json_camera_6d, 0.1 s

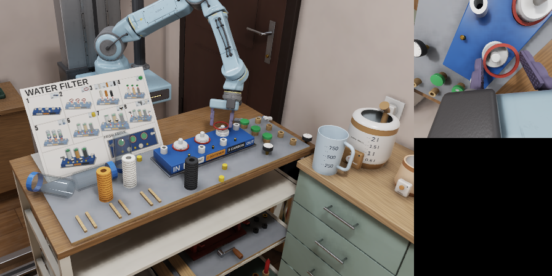R 81 -51 1458, -11 99 11, -99 -12 11, 58. Base. Camera 1584, 5 -86 -51
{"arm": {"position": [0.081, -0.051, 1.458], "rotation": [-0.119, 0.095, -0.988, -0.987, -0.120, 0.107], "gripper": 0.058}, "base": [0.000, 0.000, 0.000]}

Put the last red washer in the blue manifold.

{"arm": {"position": [0.084, -0.047, 1.456], "rotation": [-0.113, 0.091, -0.989, -0.986, -0.130, 0.101], "gripper": 0.048}, "base": [0.000, 0.000, 0.000]}
